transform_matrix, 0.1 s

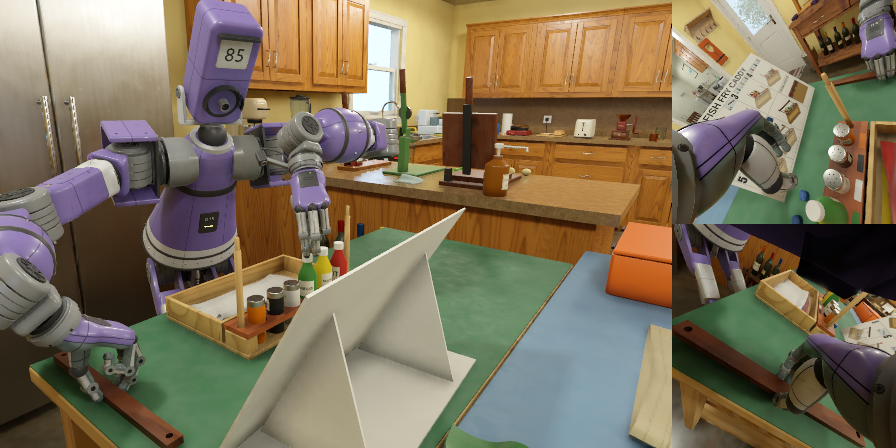R 552 -329 15, 0 0 -100, -31 95 0, 18, tips 14 29 124, 23 62 125, 6 63 125, -11 43 56. L 546 23 174, 5 9 -99, -91 41 -1, 33, tips 15 -23 124, 24 -71 125, 7 -71 125, -10 -40 66. Base. Camera 1218 -372 424, -80 54 -26, 56 83 1
right matrix: -0.952 -0.307 -0.002 0.552 -0.307 0.952 0.000 -0.329 0.002 0.001 -1.000 0.015; gripper: 0.018; thumb: 0.014 0.029 0.124; index: 0.023 0.062 0.125; middle: 0.006 0.063 0.125; ring: -0.011 0.043 0.056
left matrix: -0.410 -0.911 0.053 0.546 -0.906 0.413 0.090 0.023 -0.104 -0.011 -0.994 0.174; gripper: 0.033; thumb: 0.015 -0.023 0.124; index: 0.024 -0.071 0.125; middle: 0.007 -0.071 0.125; ring: -0.010 -0.040 0.066
base: 0.000 0.000 0.000

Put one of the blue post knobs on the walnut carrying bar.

right matrix: -0.952 -0.307 -0.002 0.552 -0.307 0.952 0.000 -0.329 0.002 0.000 -1.000 0.015; gripper: 0.004; thumb: 0.017 0.054 0.115; index: 0.022 0.050 0.121; middle: 0.006 0.051 0.119
left matrix: -0.546 -0.835 0.069 0.556 -0.833 0.550 0.055 0.036 -0.084 -0.028 -0.996 0.174; gripper: 0.034; thumb: 0.015 -0.023 0.125; index: 0.024 -0.071 0.126; middle: 0.007 -0.071 0.126
